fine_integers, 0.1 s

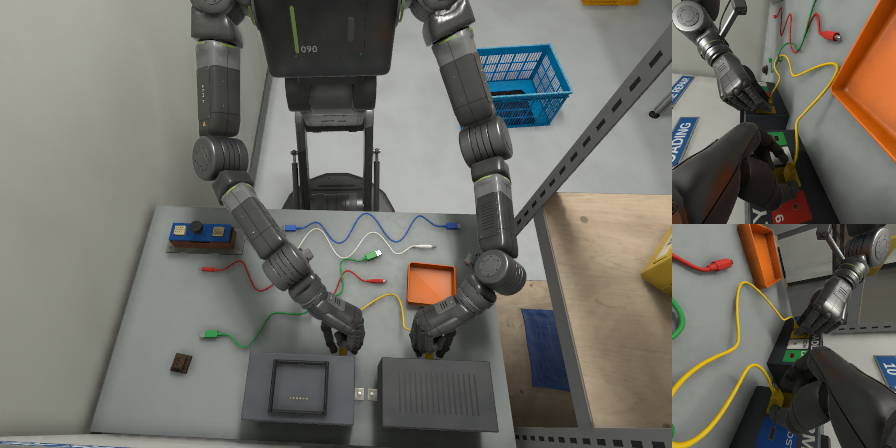R 656 26 64, 65 0 -76, 7 100 6, 15, tips 15 26 125, 15 68 126, 6 44 74, -10 40 66, -21 39 59. L 664 202 63, 66 -5 -75, 3 100 -3, 15, tips 15 -26 124, 16 -68 125, 6 -44 74, -10 -40 66, -21 -39 59. Base. Camera 802 29 901, -46 -2 -89, 0 100 -3
65554,2578,6368,1056,24315,388,1496,1515,2573,12483,1492,6781,12555,622,4357,7425,-1009,4009,6602,-2128,3888,5948,66441,20158,6299,230,24230,-565,1463,1519,-2617,12444,1554,-6772,12540,616,-4389,7389,-971,-3992,6578,-2100,-3858,5935,0,0,0

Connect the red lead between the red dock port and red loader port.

64686,2566,7712,1054,24313,387,1516,1483,2517,12483,1520,6775,12548,600,4335,7427,-1017,4007,6619,-2091,3894,5949,65271,20179,7828,229,24230,-571,1474,1511,-2648,12438,1535,-6774,12536,605,-4416,7370,-979,-4000,6566,-2072,-3862,5940,22,-2,-3
